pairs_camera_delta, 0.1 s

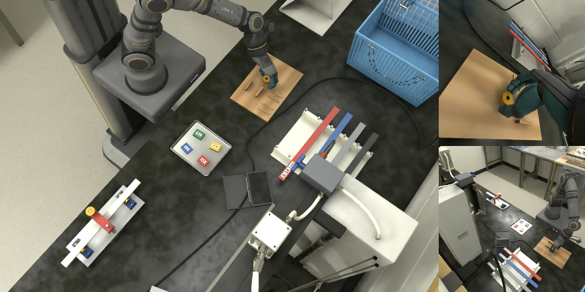R 157 -223 1426, 0 37 93, 51 80 -32, 35, tips 13 15 104, 20 63 105, 5 63 105. Base. Camera 1222, 0 -37 -93

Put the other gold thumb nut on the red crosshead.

position x=-1 y=+1 z=+1 grip=-1 thumb thumb_x=+0 thumb_y=+1 thumb_z=+0 index index_x=+0 index_y=-1 index_z=+0 middle middle_x=+0 middle_y=-1 middle_z=+0
